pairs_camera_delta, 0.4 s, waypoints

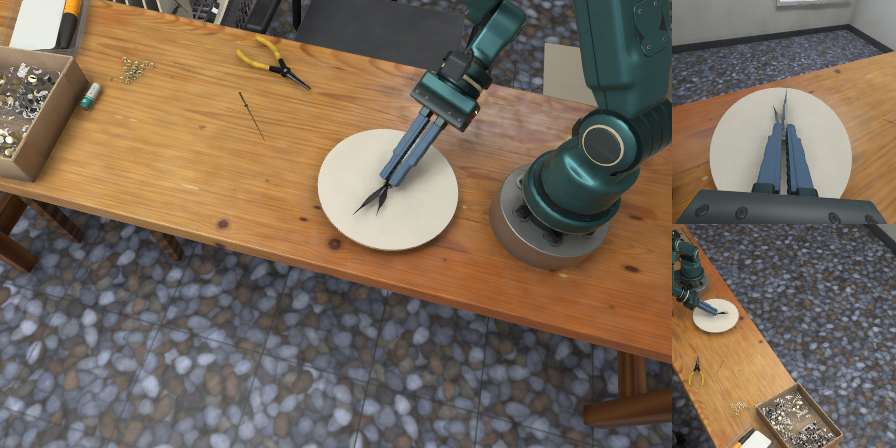R 79 -69 635, -55 79 27, -74 -62 28, 5. Camera 1293, 4 -46 -89

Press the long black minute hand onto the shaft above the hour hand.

position x=-1 y=+3 z=+5 rotation rx=+1.1 ry=+1.3 rz=-0.7 grip=+2
